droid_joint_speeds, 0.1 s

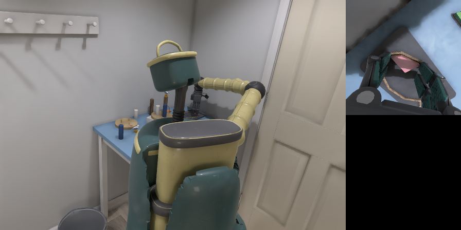R joints 127 52 43 80 115 78 137, 824 -509 36, 0 0 -100, -86 51 0, 65. Torso joints 400. Base. Camera -700 355 736, 84 -37 -39, -37 -92 9

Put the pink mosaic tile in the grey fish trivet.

[0.00, 0.01, -0.01, 0.01, -0.01, -0.01, 0.00, 0.51, -0.001, 0.000, 0.000, 0.00]
